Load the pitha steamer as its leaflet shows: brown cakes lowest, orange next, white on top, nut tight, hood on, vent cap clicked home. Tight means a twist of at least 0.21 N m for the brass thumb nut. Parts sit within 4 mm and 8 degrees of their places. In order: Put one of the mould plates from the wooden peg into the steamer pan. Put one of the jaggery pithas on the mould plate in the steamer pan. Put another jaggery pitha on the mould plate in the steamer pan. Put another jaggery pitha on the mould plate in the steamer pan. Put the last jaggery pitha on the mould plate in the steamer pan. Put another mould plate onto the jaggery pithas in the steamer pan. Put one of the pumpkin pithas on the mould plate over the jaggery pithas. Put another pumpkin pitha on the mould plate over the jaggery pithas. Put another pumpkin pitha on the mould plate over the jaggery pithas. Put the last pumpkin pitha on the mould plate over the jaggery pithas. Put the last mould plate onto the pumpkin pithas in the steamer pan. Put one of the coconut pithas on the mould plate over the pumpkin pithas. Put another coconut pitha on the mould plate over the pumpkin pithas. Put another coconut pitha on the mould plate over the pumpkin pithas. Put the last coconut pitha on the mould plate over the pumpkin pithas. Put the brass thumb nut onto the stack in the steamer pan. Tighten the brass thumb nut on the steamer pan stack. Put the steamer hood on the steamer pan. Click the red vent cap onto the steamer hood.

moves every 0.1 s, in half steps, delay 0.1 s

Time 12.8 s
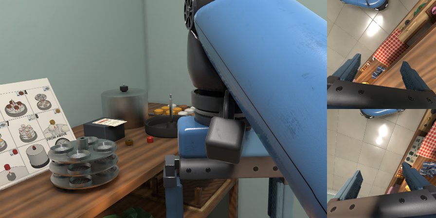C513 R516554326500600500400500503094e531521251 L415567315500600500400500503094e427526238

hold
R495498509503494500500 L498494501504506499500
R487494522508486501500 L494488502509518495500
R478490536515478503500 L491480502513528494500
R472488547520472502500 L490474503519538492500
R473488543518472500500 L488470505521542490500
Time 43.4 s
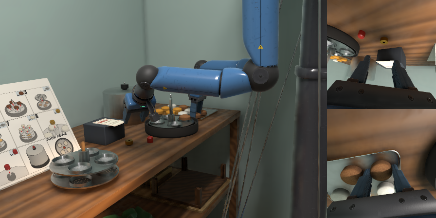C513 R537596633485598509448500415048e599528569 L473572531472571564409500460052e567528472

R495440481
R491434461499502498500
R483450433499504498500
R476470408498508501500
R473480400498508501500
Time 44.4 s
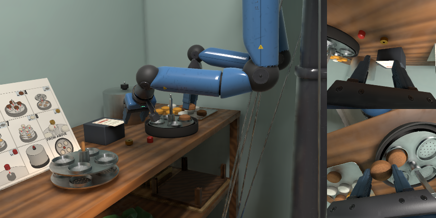C513 R527578597486598511440501420048e612526573 L473572531472571564409500460052e567528472

R441506411497508500500 L499500498
R439510418498508501500
R452514439
R467514460497502500500
R483510480497502500500
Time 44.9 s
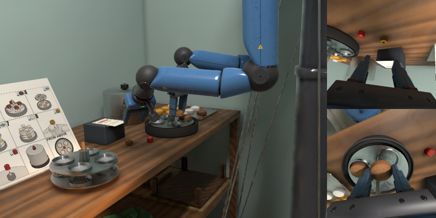C513 R512579576487598512434501425048e599528579 L473572531472571564409500460052e567528472

hold
R500500500
hold
R500502500
R500512500
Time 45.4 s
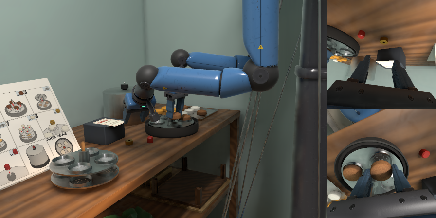C513 R510581573487599511434500425048e597528578 L473572531472571564409500460052e567528472

R500524500
R500526500
R500522500501500502510
R500514500501500502509
R500506500
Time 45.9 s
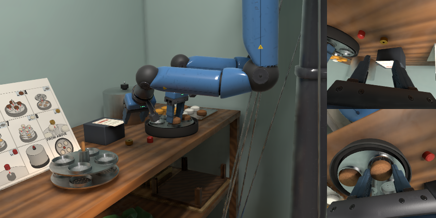C513 R510586573487599511434500425048e597528578 L473572531472571564409500460052e567528472

hold
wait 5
R500500500
hold
hold
R500472500
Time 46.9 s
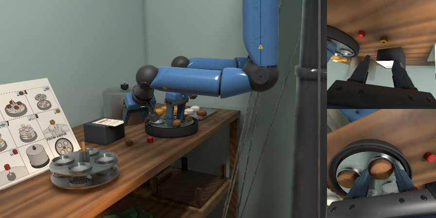C513 R510587573487598512434500425057e597528578 L473572531472571564409500460052e567528472

R504448505
R523452530499500498500
R543472558498500494500
R554492577496500495500
R556506586496500495500
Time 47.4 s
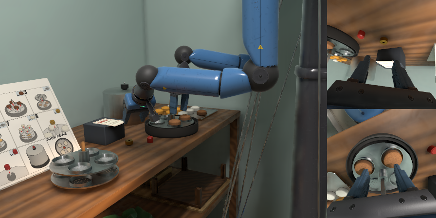C513 R516578582489599510434500425057e601528578 L473572531472571564409500460052e567528472

R555512587496500495500
R550512591498500494500
R546512592498500494500
R543512595498500494500
R541512596498500494500
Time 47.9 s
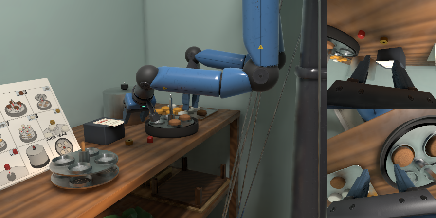C513 R532581609493600505434499425057e606527569 L473572531472571564409500460052e567528472

R540512597498500494500
R538514599498500494500
R537514600498500494500
R535512598498500494500
R536510593498500494500
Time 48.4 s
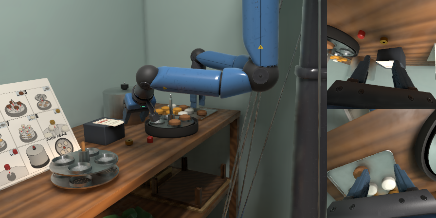C513 R541584633497600501434499425057e597528571 L473572531472571564409500460052e567528472

R529508575
R518506553500500497500
R510502528
hold
hold
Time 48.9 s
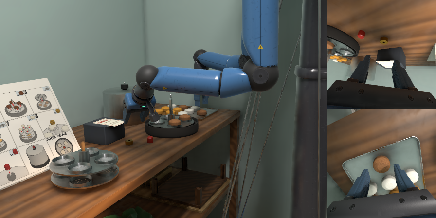C513 R547586648500600500434500425057e590528580 L473572531472571564409500460052e567528472

hold
hold
R498524501
R497548500
R499550498
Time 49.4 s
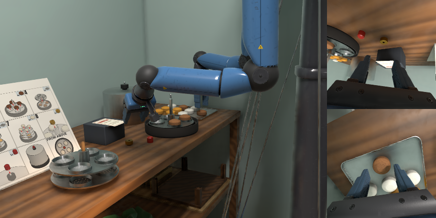C513 R547590648500600500434500425057e589528580 L473572531472571564409500460052e567528472

R500538500500502500500
R500520500
R502506499500500500500
hold
R500500500500500500484
